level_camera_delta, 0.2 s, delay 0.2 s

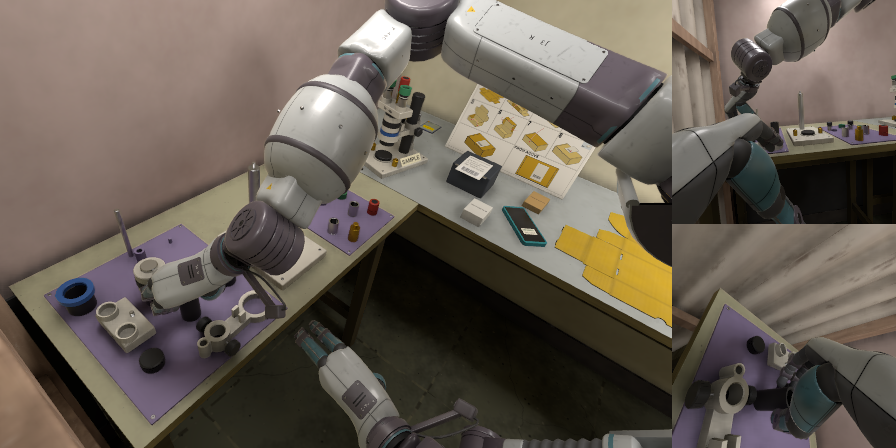R -192 573 427, -19 86 47, -93 0 -37, 35, tips 22 30 153, 34 85 154, 9 85 154. L 87 605 341, -5 73 68, 78 46 -43, 119, tips 21 14 152, 30 -130 154, 6 -130 154. Base. Camera 636, 8 65 75, 99 -13 0

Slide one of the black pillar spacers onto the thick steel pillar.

R500500500500500500491t500503500i500495500m500498500 Lt500500500i500500500m500500500 B500500500
